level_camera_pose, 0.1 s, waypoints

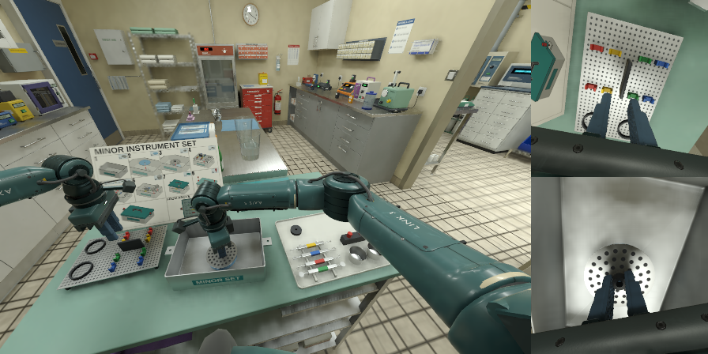R -133 480 318, 0 100 1, -47 -1 88, 16. L -430 412 331, 0 100 1, 27 1 -96, 24. Base. Camera 518, 0 56 83, 100 0 0
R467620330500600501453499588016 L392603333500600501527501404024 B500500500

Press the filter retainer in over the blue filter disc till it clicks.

R467624330500600500453500588000 L392603333500600501525501403024
